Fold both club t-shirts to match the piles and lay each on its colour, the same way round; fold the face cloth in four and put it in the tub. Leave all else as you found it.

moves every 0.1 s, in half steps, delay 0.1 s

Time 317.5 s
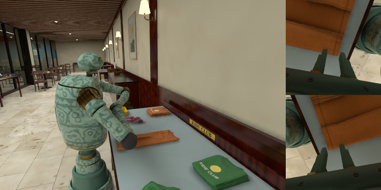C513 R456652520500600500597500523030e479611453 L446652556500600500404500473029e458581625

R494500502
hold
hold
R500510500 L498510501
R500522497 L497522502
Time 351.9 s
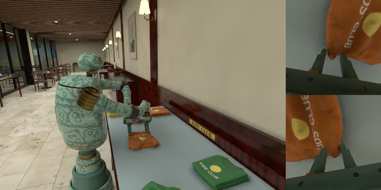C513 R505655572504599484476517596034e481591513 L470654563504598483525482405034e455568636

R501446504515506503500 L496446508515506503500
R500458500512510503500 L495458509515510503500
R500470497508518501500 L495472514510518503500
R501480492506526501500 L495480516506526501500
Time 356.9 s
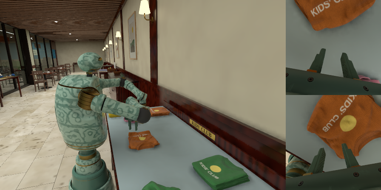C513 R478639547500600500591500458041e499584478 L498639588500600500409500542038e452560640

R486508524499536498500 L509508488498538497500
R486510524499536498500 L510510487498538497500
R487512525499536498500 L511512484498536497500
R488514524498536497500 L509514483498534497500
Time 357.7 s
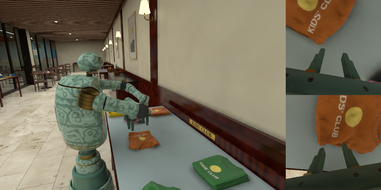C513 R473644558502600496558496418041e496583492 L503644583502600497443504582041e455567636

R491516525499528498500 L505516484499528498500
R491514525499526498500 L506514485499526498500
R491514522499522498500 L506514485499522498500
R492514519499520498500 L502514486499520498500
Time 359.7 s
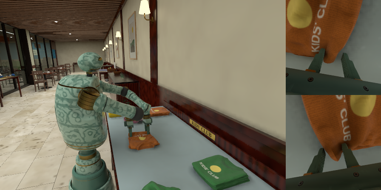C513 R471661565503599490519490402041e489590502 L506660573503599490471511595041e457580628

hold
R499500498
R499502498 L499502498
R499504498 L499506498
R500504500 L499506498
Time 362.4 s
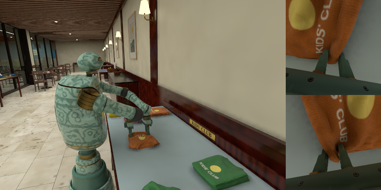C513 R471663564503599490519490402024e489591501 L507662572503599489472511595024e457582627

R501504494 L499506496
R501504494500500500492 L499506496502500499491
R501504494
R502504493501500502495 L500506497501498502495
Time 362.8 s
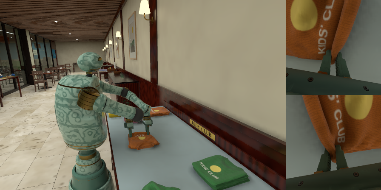C513 R471663563503599490519489402012e489591501 L507662571503599489472511595012e457582626

R502504493 L499504496
R502504493500500500495 L499504496
R501504494500500500495 L499506496
R501504494
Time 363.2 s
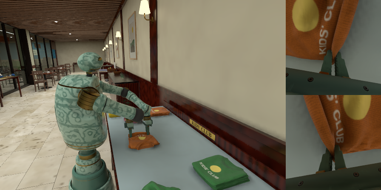C513 R472663562503599490519490402008e490591500 L507662571503599490471511595008e458582625

L500504497
hold
hold
hold
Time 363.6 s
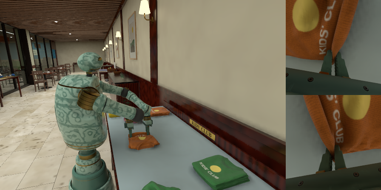C513 R472663562503600491519490402008e490591499 L507662570503599490471510595008e458582625

hold
R502492493 L501492494500502500500
R501480489500498500500 L503480490
R503468488501498502500 L504470489503502500500
R503462488501498502500 L503464488
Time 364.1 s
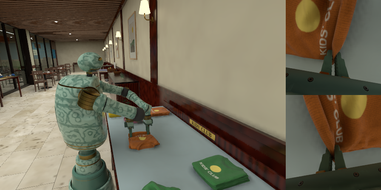C513 R472660560503600491520490402007e491590498 L507659569503599490472510595008e459581625

R503458488501496502500 L502460486503502500500
R502456486501496502500 L503456488503502500500
R501452484503496500500 L503452488503502500500
R502450483503496500500 L503450485504502502500
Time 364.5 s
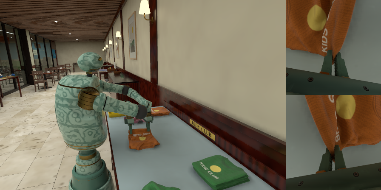C513 R473651558502600493522492403007e495585495 L508651567502600492473508596008e461576624

R503446485502494503500 L503448485
R503444485 L503444485503502500500
R503440485501496502500e515464481 L503440485503500500500
R503434485503496500500 L503434485504498502500
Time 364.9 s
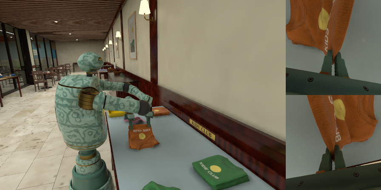C513 R474640554501600494525494403007e499577491 L509639564502600495474506596008e463569623

R502432483503498500500 L505430484504498502500
R502428483504498502500 L505428481504498502500
R502428483 L504426482
R504428482504496502500e509454478 L502426486503496500500
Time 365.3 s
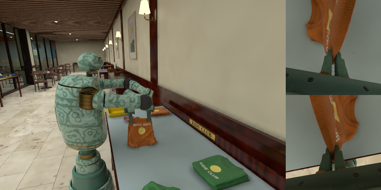C513 R475625551501600498527497404007e502567486 L510625560501600498473502596008e466560620

R504432482503492500500e507458477 L501430492503494500500
R505432481501488502500e506458475 L502434496503488500500
R509436478501480502500e503460475 L502436503501480502500
R514438476500474500500e502464473 L500436507501472502500
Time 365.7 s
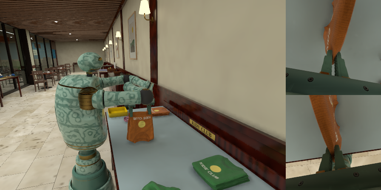C513 R476610547500600500534500406007e504557481 L510610559501600500466501594008e466549617

R520440477500470500500 L501438512500470500500
R523444477498468501500 L504444515500468500500e488454504
R525452480500466500500 L505452519500468500500e486456505
R527460482499466498500 L503460518500468500500
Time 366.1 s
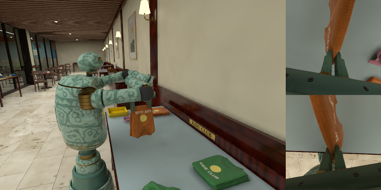C513 R480598542500600500554500416007e504550475 L511598562500600500446500584008e465539618

R528470484498468497500 L503468518499468498500
R530476487498468494500 L503476518499466496500
R534480489500468493500 L505480519500466493500
R535482490500468493500e501510489 L506482518500468493500
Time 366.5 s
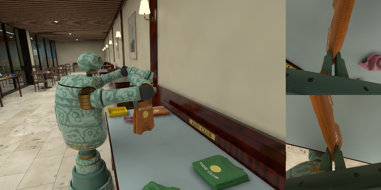C513 R487592539503600499572498431007e504548470 L512592565503600499427502569008e462533619

R538486491500468493500 L506484518501470494500
R541488494500468493500 L506486518501470494500
R543488497500470493500 L508486517500470493500
R543488497498470491500 L506488518500468493500
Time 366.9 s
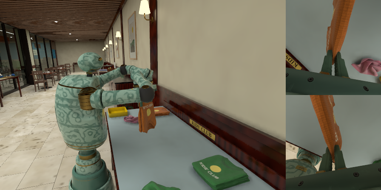C513 R496589538507600501586494449007e504550468 L513589569507600501414506551007e460529621

R543490500498470491500 L508490517500468493500
R543490500500470493500 L508490514500470493500
R541492501500470493500 L509492511500472493500e493482498
R540492502498472491500 L509492511501474492500
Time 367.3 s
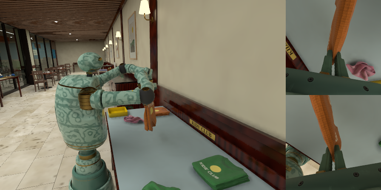C513 R505587537512599502595489469007e504553467 L515587572512599502405511530007e458527623

R536492505499474488500 L507492510500474490500
R536492505497476487500e500506500 L507494510497476487500
R535494503497476487500 L509492508497478487500
R534494504497478487500 L506494508497478487500
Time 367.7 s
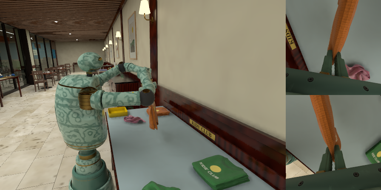C513 R513586538519598504598482488007e504555468 L517586574519598504403519512007e456523623

R534494504497480487500e500502500 L506494505497478490500
R534494504497480487500 L506494505497480490500
R532494506499480488500 L506494505499482488500
R529496505497482490500 L506496505499482488500
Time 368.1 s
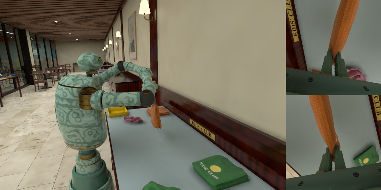C513 R521585539527596505596473503007e504557468 L519585576527596506404527497007e454521624

R529496505497484490500 L506496505497484490500
R528496506497484490500 L505496504498484491500
R525496506498484491500 L505496504498486491500
R522498503498486491500 L506498501498486491500
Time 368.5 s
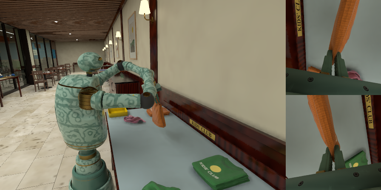C513 R527584541532594507593467515007e504560470 L520584577533594508407533485007e453520624

R521498504498488491500e500508500 L504498502498488494500
R518498504500490493500e500502500 L504498502498490494500
R511496501499492496500e500500497
R503498500
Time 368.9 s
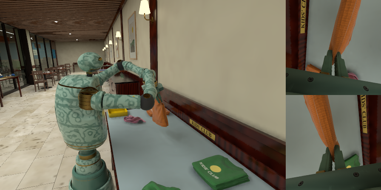C513 R531584542536593509590463523007e504562471 L522584577536593509410537477007e453519624

L497498500500498500500
hold
hold
L500498500
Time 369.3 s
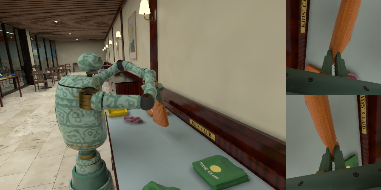C513 R531584542536593509590462524007e504562471 L522584577536593509410537476007e453519624

hold
R497498500
hold
hold
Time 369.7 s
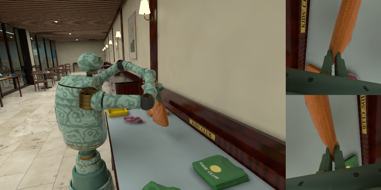C513 R531584542536593509590462524007e504562471 L522584577536593509410537476007e453519624

hold
hold
B500503500
B501510500
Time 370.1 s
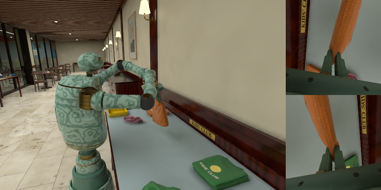C513 R531584542536593509590462524007e504562471 L522584577536593509410537476007e453519624

B501518500
B502527500
B503535500
B503542500
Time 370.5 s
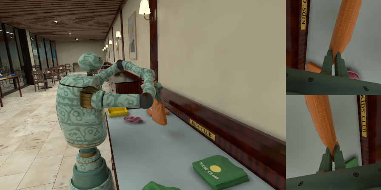C513 R529584550536593510590462524007e503562478 L520584585536593510410538476007e451519631

B503548500
B504554500
B505558500
B505561500
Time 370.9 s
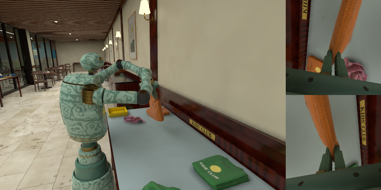C513 R525584571536593510590462524007e499562497 L516584606536593510410538476007e448519650

B505564500
B505566500
B504566500
B504564500
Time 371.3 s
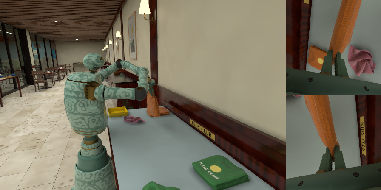C513 R520584598536593509590462524007e494562523 L511584633536593509410537476007e443519677

R499498498 B505562500
B505559500
B504554500
B503549500
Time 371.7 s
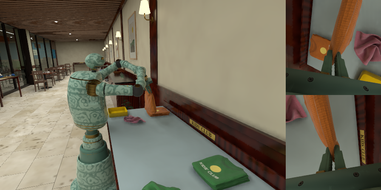C513 R516584624536593509590463524007e489562550 L506584659536593509410537476007e438519703

B503543500
B503536500
B502528500
B502520500
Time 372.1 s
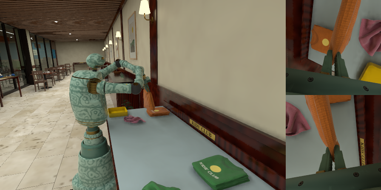C513 R512584641536593509590462524007e486562568 L503584676536593509410537476007e434519721

B501512500
hold
B500501500
B500501500
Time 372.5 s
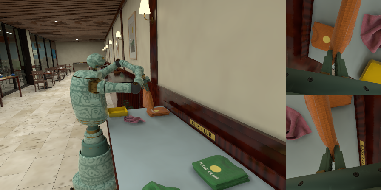C513 R512584645536593509590462524007e485562574 L502584680536593509410537476007e433519727

B500503500
B500504500
B500505500
B501505500
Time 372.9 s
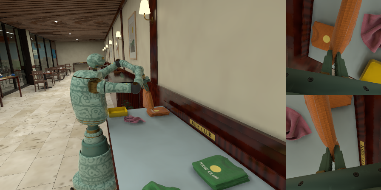C513 R511584646536593509590462524007e484562575 L502584681536593509410537476007e433519728

B501506500
B501507500
B500508500
B500508500
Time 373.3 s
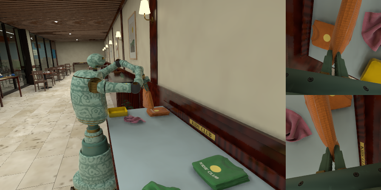C513 R511584649536593509590462524007e484562577 L502584684536593509410537476007e432519730

B500509500
B501509500
B501510500
B501510500
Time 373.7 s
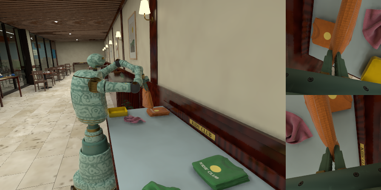C513 R510584652536593509590462524007e483562581 L501584687536593509410538476007e432519734

B501511500
B501511500
B501511500
B501511500
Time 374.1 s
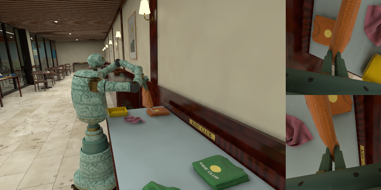C513 R509584657536593509590462524007e482562585 L500584692536593509410537476007e431519738

B501511500
B501511500
B500511500
B500511500
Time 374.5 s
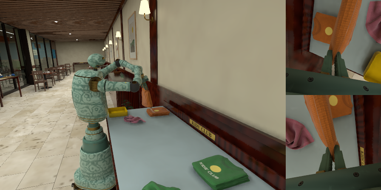C513 R508584661536593509590462524007e482562590 L499584697536593509410537476007e430519743

B501510500
B501509500
B501509500
B501509500
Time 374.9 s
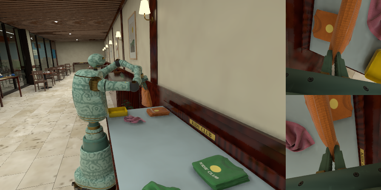C513 R508584665536593509590462524007e481562594 L498584701536593509410537476007e429519747

B501508500
B500507500
B500506500
B500505500
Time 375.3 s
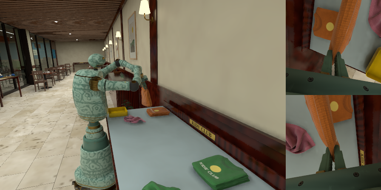C513 R507584669536593509590462524007e480562597 L498584704536593509410537476007e429519750

B500505500
B500504500
B501503500
hold
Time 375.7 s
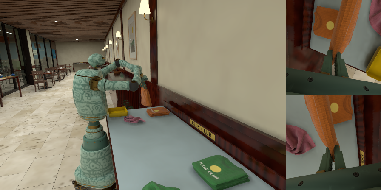C513 R507584671536593509590462524007e480562599 L497584706536593509410537476007e428519752

hold
hold
hold
hold
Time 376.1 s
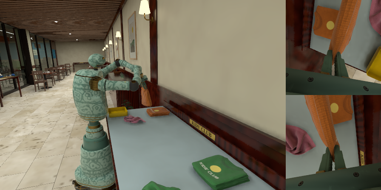C513 R507584671536593509590462524007e480562600 L497584706536593509410537476007e428519753

hold
hold
hold
hold
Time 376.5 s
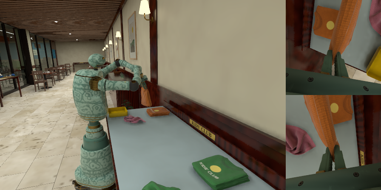C513 R507584671536593509590462524007e480562600 L497584706536593509410537476007e428519753

hold
hold
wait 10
R508498504500500497500 L508498504502500496500
R519496511502500493500 L519496511502500493500
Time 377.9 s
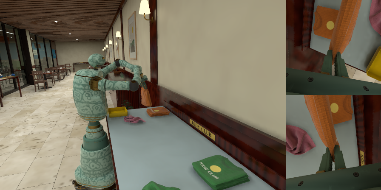C513 R507584671537593509590462524007e480562600 L497584706537593510411538476007e428519753

R527496515503498490500 L525496516503500490500
R529494518503498488500 L528496516501498489500
R532494518503500485500 L532496518503498488500
R536496518503500485500 L536494520505500486500
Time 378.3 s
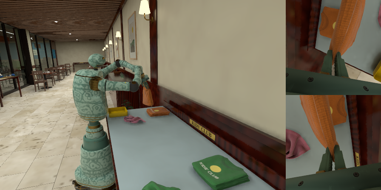C513 R513583674543590511587456523007e479565603 L503583709543590511414544476007e429520753

R541496521503498485500 L540494522506500485500
R546496523505498484500 L543496523505498484500
R547496525505498481500e494526525 L547498525504498482500
R550496522505500481500 L548498526505500481500
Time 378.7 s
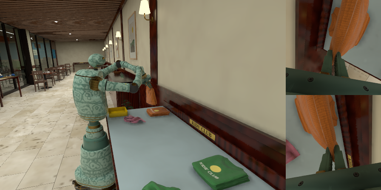C513 R522583679552584514581446522007e479568607 L512583714552584514419554478007e430523754

R554498524505500481500 L551496527505500481500
R555496526506498478500 L552498525505500481500
R555498526506498478500 L554498524507500480500
R557498524506500478500 L555500526507500480500e514518492
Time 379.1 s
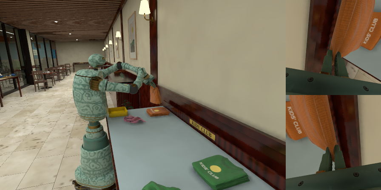C513 R533583684562576517573435521007e477571612 L524583719563576517427565480007e432527754

R558500523507500477500 L558500526507500480500e514518489
R558500523507500477500 L558502526506500478500
R558504523507498480500 L557504524506500478500
R558502523507498480500 L556506523507500480500
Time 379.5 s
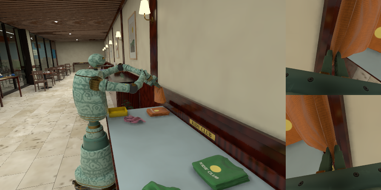C513 R546584689573566520563424518007e477571616 L536583724573565520437576482007e435532752

R556504520506500478500 L554508521507500480500
R552506518506500478500 L552508518505500481500
R548508516505500481500 L548508516504500482500
R545508513505500484500 L545508516505500484500
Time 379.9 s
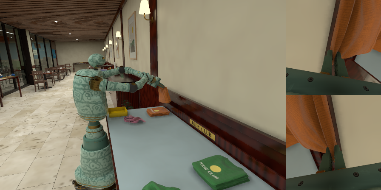C513 R557585694581554522552416515007e476570620 L548585729581554523448584486007e439539749

R541512511505500486500 L541512511505500486500
R539516511506500488500 L536516510503500488500
R535518509504500489500 L532518508503500488500
R529518508503500490500 L529520508503500490500
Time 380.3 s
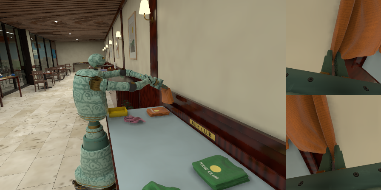C513 R566589696585546524544411512007e474569626 L556589731586546524456589488007e443546744

R525516506503500490500 L525518506502500493500
R521514504502500493500 L519514505502500493500
R511506501502500496500 L511508504
hold
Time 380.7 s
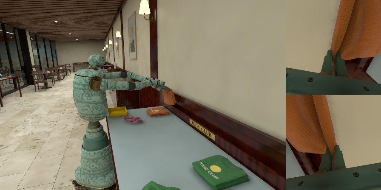C513 R571593698588542524540409511007e471568633 L562593732588541524460591489007e445553739

hold
hold
hold
hold
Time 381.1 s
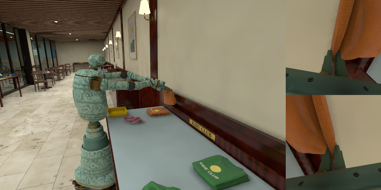C513 R571593698588541525540409511007e471568634 L562593733588541524461591489007e445554739

L497496500
hold
hold
L498498501
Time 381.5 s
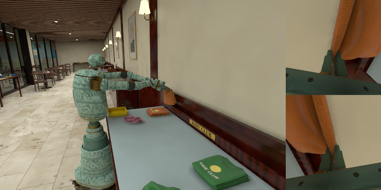C513 R571593698588541525540409511007e471568634 L562592733588541524461591489007e445553739

hold
hold
hold
R498508497498500501500 L496508498500498503500
